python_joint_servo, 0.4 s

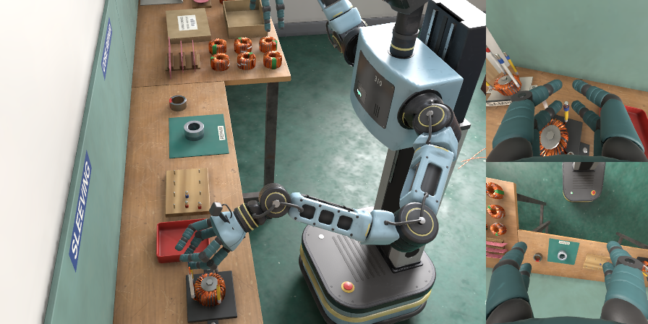R joints -24 147 68 81 -39 115 139, 372 -176 1193, 0 0 -100, 0 100 0, 112, tips 19 -66 131, 19 66 131, -19 66 131, -19 -66 131. L joints 57 51 -47 88 31 -50 131, 718 347 935, 90 8 -42, 9 -100 0, 14, tips 19 15 131, 19 -15 131, -19 -15 131, -19 15 131. Torso joints 561. Base. Camera 792 1031 1817, -21 -71 -67, -96 29 -1
right.servo_j([-0.422, 2.558, 1.183, 1.421, -0.678, 2.003, 2.421])
right.gripper.move(0.112)
right.move_thumb(0.019, -0.066, 0.131)
right.move_index(0.019, 0.066, 0.131)
right.move_middle(-0.019, 0.066, 0.131)
right.move_ring(-0.019, -0.066, 0.131)
left.servo_j([0.995, 0.894, -0.817, 1.532, 0.540, -0.866, 2.284])
left.gripper.move(0.014)
left.move_thumb(0.019, 0.015, 0.131)
left.move_index(0.019, -0.015, 0.131)
left.move_middle(-0.019, -0.015, 0.131)
left.move_ring(-0.019, 0.015, 0.131)
torso.move(0.561)
base.move(0.000, 0.000, 0.000)

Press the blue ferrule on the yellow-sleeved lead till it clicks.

left.servo_j([1.025, 0.898, -0.805, 1.540, 0.592, -0.879, 2.238])
left.move_middle(-0.019, -0.016, 0.131)
left.move_ring(-0.019, 0.015, 0.132)
